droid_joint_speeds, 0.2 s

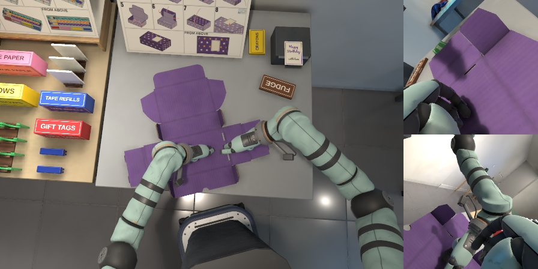R joints 33 35 -27 94 112 -86 -32, 436 -96 914, 0 26 -97, 0 97 26, 18, tips 13 18 91, 14 61 91, 5 36 62. L joints 39 13 -39 68 78 -72 -30, 460 -5 777, 1 0 -100, -14 99 0, 13, tips 12 -20 88, 15 -56 88, 5 -37 61. Torso joints 304. Base. Camera 350 17 1745, 18 -4 -98, -24 -97 0

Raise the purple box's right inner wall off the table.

[0.00, 0.01, 0.00, 0.01, 0.00, 0.00, 0.01, 0.78, 0.000, 0.000, 0.000, 0.000, 0.000, 0.000, 0.000, 0.000, 0.000, 0.00, 0.00, 0.00, 0.00, 0.00, 0.00, 0.00, 0.80, 0.000, 0.000, 0.000, 0.000, 0.000, 0.000, 0.000, 0.000, 0.000, 0.000, 0.000, 0.000, 0.00]
